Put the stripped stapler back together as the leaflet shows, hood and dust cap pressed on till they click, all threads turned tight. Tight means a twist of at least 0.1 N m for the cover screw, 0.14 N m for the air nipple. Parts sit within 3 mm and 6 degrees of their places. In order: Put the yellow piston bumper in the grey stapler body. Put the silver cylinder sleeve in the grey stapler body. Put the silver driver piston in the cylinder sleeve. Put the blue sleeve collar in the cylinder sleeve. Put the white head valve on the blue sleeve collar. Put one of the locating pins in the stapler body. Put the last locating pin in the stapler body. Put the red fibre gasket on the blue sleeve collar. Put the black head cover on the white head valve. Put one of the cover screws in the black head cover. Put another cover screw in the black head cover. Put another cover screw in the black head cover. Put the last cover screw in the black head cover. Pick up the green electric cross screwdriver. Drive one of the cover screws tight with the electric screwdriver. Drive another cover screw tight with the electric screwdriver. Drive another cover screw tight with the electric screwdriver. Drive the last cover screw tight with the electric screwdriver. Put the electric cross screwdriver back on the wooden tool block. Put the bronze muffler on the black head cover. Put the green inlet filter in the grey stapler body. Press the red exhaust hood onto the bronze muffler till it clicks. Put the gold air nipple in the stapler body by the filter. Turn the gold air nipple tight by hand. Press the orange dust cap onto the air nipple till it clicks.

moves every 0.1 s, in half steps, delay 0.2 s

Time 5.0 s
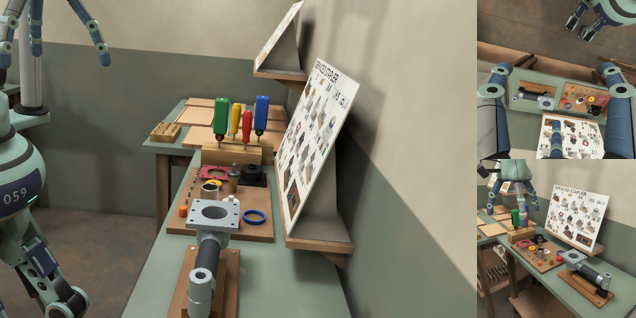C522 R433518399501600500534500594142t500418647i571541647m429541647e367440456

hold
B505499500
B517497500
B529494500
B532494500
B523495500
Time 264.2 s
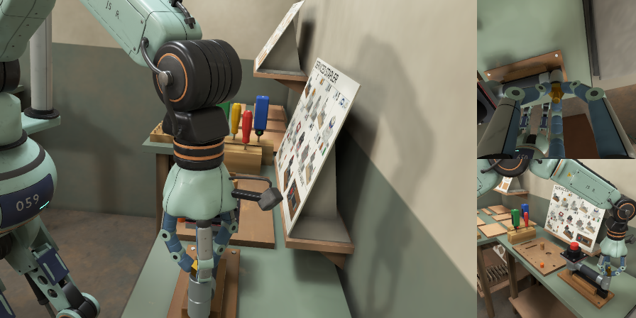C522 R499577350506600499419504442018t500483646i515508646m486509646e433481403

R501498501497600500500t500511495i485493492m513490492
R501498501500562500500t500504499i495497498m505497498
R501498501500516500500t500499500i501500500m499501500
R500500500500474500500t500497500i503501500m498501500
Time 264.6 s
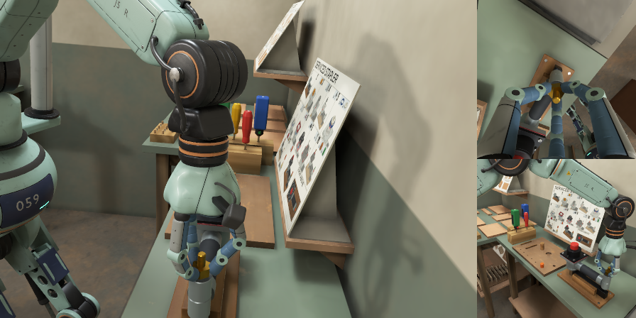C522 R499577350503600494401504513018t500483646i515508646m486509646e433481404

R500500500500444500500t500495500i504502500m496502500
R500500500500418500500t500494500i505503500m495503500
R500500500501398499500t500497500i503502500m496502500
R499500499501392499500
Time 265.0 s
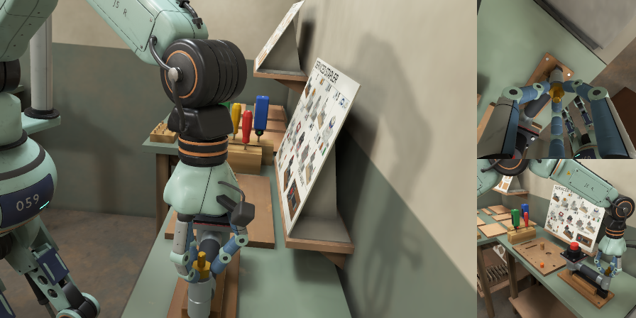C522 R499576350504600495401504487026t500478646i518510647m483511647e433481404

R499500499500394500500
R500500500500392500500
R500500500501390501500
R500500497501394501500
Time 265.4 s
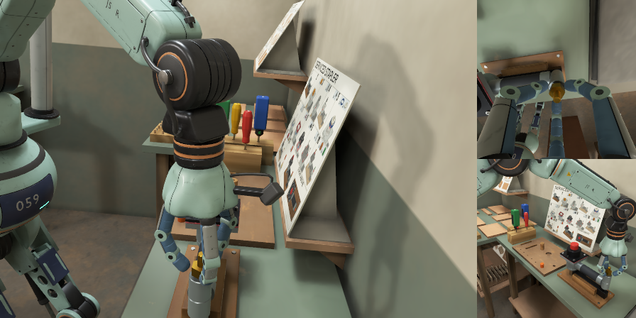C522 R499576351506600500442503418031t500476646i521512647m479512647e432481403

R500502497501392499500
R500502500501390499500
R501500501500394500500
R501500501501392501500
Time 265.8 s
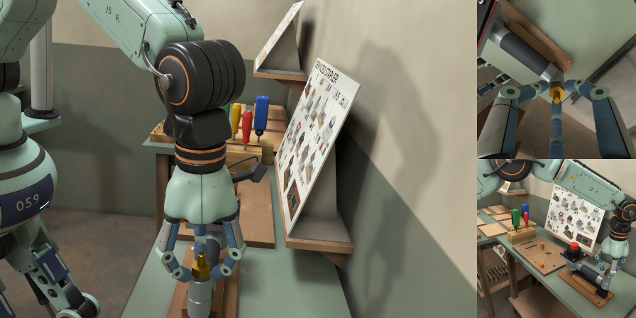C522 R499576350505600505521504402032t500476646i521512647m479512647e433484401

R501500499501390501500
R501500499500392500500
R500500500501394499500
R500500500501392499500
